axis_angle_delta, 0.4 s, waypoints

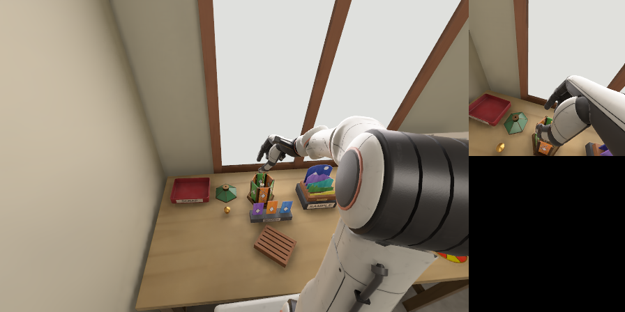R 621 -37 263, 9 44 -89, 99 -9 6, 25, tips 21 34 176, 22 99 178, 9 62 105, -14 57 94, -30 55 85. Base. Camera 25 146 819, 76 -9 -64, -12 -99 0

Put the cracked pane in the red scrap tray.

position: -2.4 -5.2 -5.9; rotation: -0.07 0.05 -1.00 3.9; gripper: 2.5; thumb: 0.0 0.0 0.0; index: -0.1 -0.1 0.0; middle: 0.0 0.0 0.0; ring: 0.0 0.0 0.0; little: 0.0 0.0 0.0
base: 0.0 0.0 0.0
